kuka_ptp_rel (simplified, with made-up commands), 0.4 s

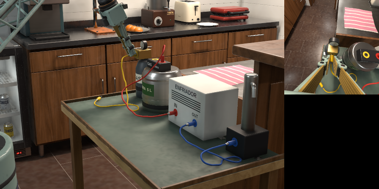R joints -49 63 47 -24 56 61, 861 800 244, 43 -1 -90, -1 -100 0, 14. Torso joints 160. Camera -11 -1033 651, 43 85 -30, 89 -46 -1

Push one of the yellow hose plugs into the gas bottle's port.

GRIP(0.3)
